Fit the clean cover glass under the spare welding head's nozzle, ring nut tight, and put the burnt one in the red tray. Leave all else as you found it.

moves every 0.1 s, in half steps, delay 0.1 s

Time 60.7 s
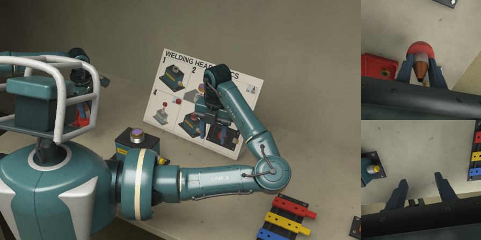C535 R525694500500600500592500460053e556672440 L420708552500600500461500408029e354646516

L575436460500496500500
L580450456
L588468453500498500500
L592484451500496500500
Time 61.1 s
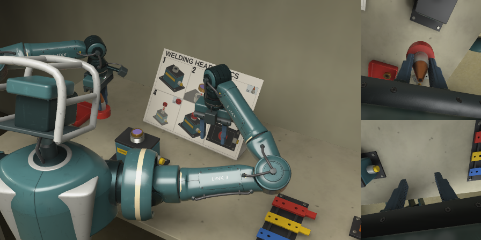C535 R525694500500600500592500460053e556672440 L438693542500600500463500407029e372639512

L594494451
L592496451500498498500
L579498458500498498500
L561498467
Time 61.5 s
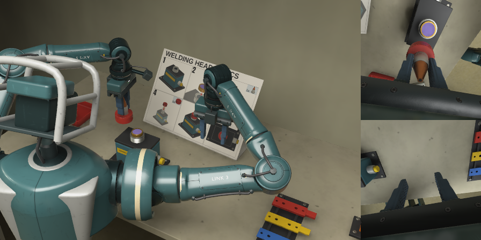C535 R525694500500600500592500460053e556672440 L456692533499600500465500406029e385639510

L533498482
hold
hold
hold
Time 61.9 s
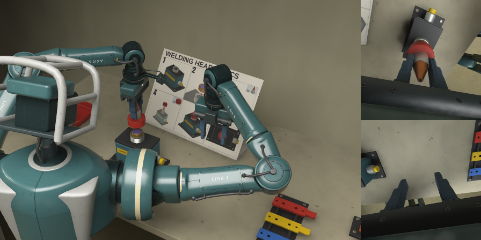C535 R525694500500600500592500460053e556672441 L465691528500600500466500406029e393640507

hold
L500512498
L498528498e498500500
L498540500e498504504
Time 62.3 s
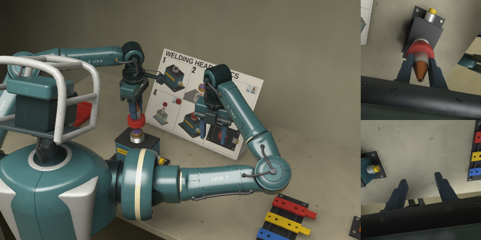C535 R525694500500600500592500460053e556672441 L465693528500600500466500406029e392640508

L500542498
L500536498
L498526500
L498516500
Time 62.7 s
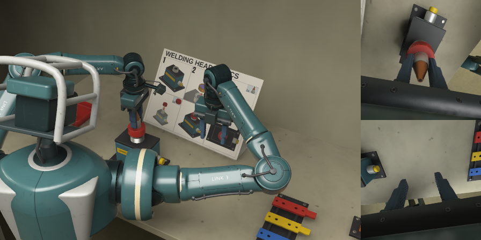C535 R525694500500600500592500460053e556672440 L465701528500600500465500406029e392641509

L498510500
hold
hold
hold
